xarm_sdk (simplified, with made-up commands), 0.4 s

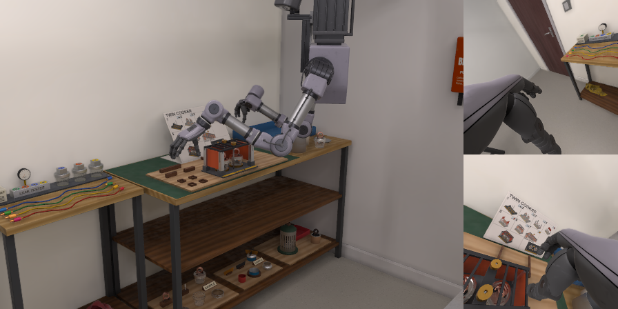R 460 -386 314, 15 -21 -97, 56 -79 26, 60, tips 15 9 124, 24 84 125, 5 84 125, -11 40 66, -27 38 60. L 578 428 327, 12 -3 -99, -83 -55 -9, 96, tips 15 12 123, 26 -105 124, 5 -106 125, -16 -106 122, -40 -102 103. Base. Camera 76 2350 897, 15 -95 -28, -99 -16 0
right.set_servo_cartesian([459.9, -385.7, 314.4, 165.2, 0.1, 35.3])
right.set_gripper_position(529)
right.move_thumb(14.8, 9.3, 124.1)
right.move_index(23.8, 83.7, 125.1)
right.move_middle(5.0, 84.5, 125.2)
right.move_ring(-11.3, 40.4, 65.8)
right.move_little(-27.1, 37.7, 59.7)
left.set_servo_cartesian([578.0, 427.8, 327.2, -175.0, -5.0, -56.9])
left.set_gripper_position(850)
left.move_thumb(15.1, 12.0, 123.1)
left.move_index(25.9, -105.4, 124.4)
left.move_middle(5.0, -106.2, 125.3)
left.move_ring(-16.1, -106.3, 121.7)
left.move_little(-39.7, -102.0, 103.2)
base.move(0.0, 0.0, 0.0)

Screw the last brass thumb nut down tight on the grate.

finish()
